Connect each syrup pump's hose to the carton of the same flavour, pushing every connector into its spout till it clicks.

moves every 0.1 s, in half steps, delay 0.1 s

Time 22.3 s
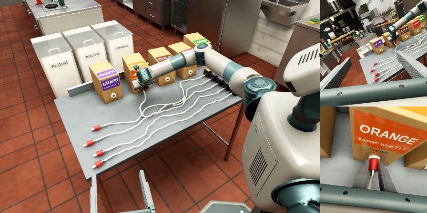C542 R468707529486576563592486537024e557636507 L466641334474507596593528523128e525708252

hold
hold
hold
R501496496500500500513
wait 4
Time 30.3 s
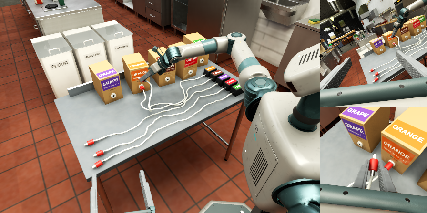C542 R473679514434571524553521582024e599624514 L466641334474507596593528523128e525708251

R617560559492544501500e575496490
R616564555492542501500e571494489
R618568554492542501500
R618568552492542501500
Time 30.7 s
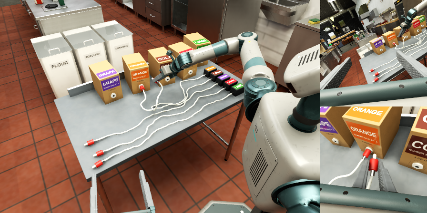C542 R492690525440572537571526565024e613623512 L466641334474507596593528523128e524708251

R615568551492542501500
R601562547492540503500
R582552544492534503500
R552542548496524501500
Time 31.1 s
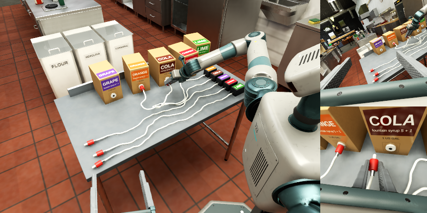C542 R511701534449573546584531544024e623622509 L466641334474507596593528523128e525708251

R526530549
R510518537
R503508520500500500500
hold
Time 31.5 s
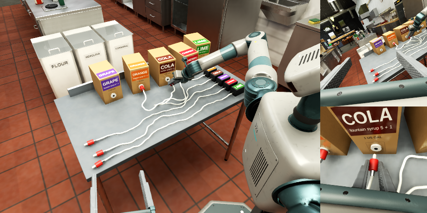C542 R515707541453573549587531537024e625622509 L466641334474507596593528523128e525708251

hold
R502496498
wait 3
R499498496
hold
